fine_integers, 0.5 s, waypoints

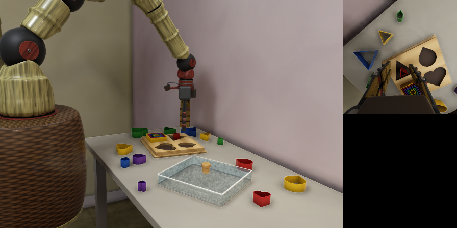R 686 107 80, 0 0 -100, -59 -81 0, 55. Base. Camera -90 -1054 446, 51 83 -22, 86 -52 2
68606,10749,8042,-29848,9782,58,5499,0,0,0

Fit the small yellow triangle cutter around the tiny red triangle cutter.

79186,7968,6567,-30817,5993,65,5497,-13,-15,0
